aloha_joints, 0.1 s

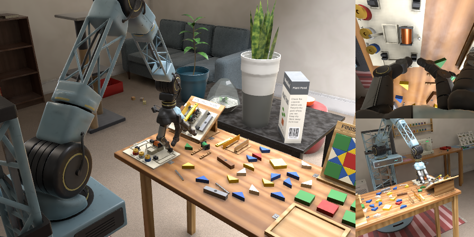R joints -21 38 1 107 -1 35 21, 663 231 53, 0 0 -100, 100 0 0, 11, tips 0 -18 176, 30 124 158, 0 16 178, -30 124 158. Torso joints 435. Base. Camera -212 -713 754, 64 65 -41, 71 -71 -2
[-0.358, 0.667, 0.010, 1.859, -0.012, 0.610, 0.374, 0.07, 0.000, -0.018, 0.176, 0.030, 0.124, 0.158, 0.000, 0.016, 0.178, -0.030, 0.124, 0.158, 0.435, 0.000, 0.000, 0.000]

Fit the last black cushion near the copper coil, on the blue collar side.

[-0.358, 0.667, 0.010, 1.860, -0.012, 0.610, 0.374, 0.01, 0.000, -0.013, 0.176, 0.030, 0.125, 0.157, 0.000, 0.011, 0.178, -0.030, 0.125, 0.157, 0.435, 0.000, 0.000, 0.000]
